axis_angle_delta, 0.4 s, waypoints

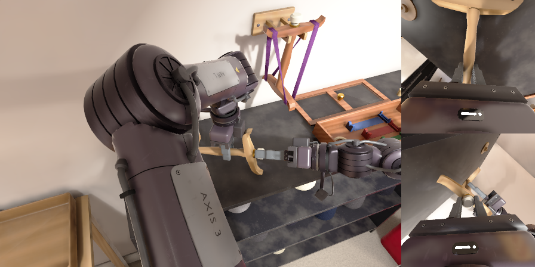R 479 -30 1117, 61 73 -31, -39 62 69, 28. L 536 37 1088, -11 -9 -99, 76 -65 -3, 22. Base. Camera 130 251 1661, 64 -21 -74, -33 -94 -2

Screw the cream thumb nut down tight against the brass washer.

right position: 0.0 0.0 0.0; rotation: -0.60 -0.75 0.28 1.3; gripper: 0.0
left position: 0.0 0.0 0.0; rotation: -0.22 -0.56 -0.80 0.1; gripper: 0.0
base: 0.0 0.0 0.0
